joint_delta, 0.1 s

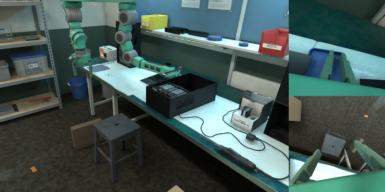R joints -34 15 50 48 120 148 153, 470 77 969, 0 0 -100, 0 -100 0, 104. L joints 72 -19 29 76 100 87 57, -43 719 784, -66 48 -57, 59 81 0, 19. Torso joints 310. Base. Camera 1624 810 1454, -87 -23 -44, -27 96 1

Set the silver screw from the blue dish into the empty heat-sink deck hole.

L500502497496501496506500 B500500500
